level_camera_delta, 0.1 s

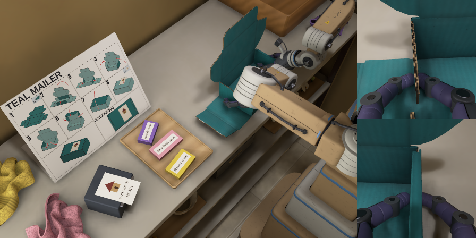R 330 1125 1071, -55 66 51, 66 -2 75, 8, tips 0 -16 143, 0 9 145. L 190 1133 900, -53 68 50, 67 -3 74, 0, tips 0 7 145, 0 -8 146. Base. Camera 1150, 1 81 58, 100 -1 0

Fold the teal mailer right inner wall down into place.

R499500498505502504507t500494500i500503499 L500504499501500502506t500505500i500495500 B500500500
